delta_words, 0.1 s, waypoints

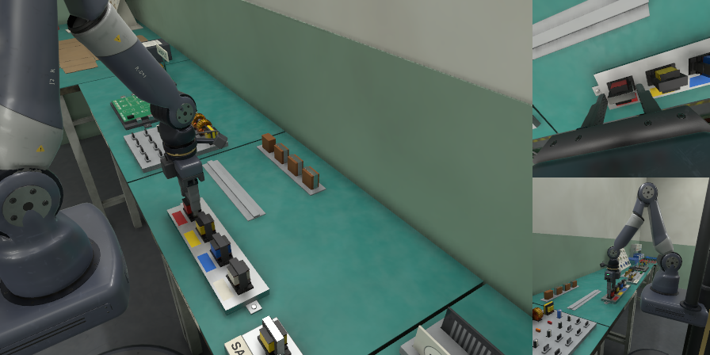R -198 557 719, -1 100 0, 49 0 -87, 54. Base. Camera 618, -3 58 82, 100 5 0

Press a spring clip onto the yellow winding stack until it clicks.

R right 1 up 32 away 2 tipnear 1 ccw 1 B500500500
